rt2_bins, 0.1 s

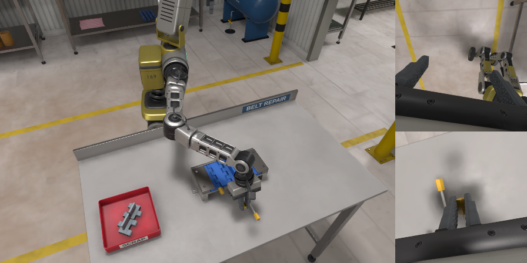R 258 -756 63, 7 -24 -97, -97 -26 0, 13. L 294 415 346, 0 0 -100, 0 -100 0, 110. Base. Camera 23 -1255 985, 8 70 -71, 99 -12 0

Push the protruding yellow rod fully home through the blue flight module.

0 128 128 128 128 128 128 255 128 128 128 128 128 128 0 128 128 128
